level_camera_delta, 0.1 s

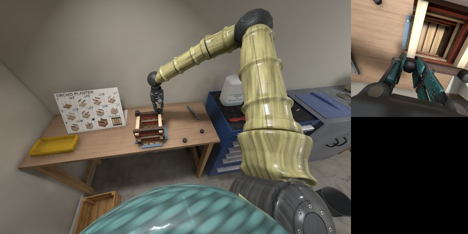R -117 600 655, 0 100 1, -100 0 -6, 27. Base. Head -27 46. Camera 780, 0 72 69, 100 0 0

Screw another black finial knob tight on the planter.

R499502498500554500473 B500500500
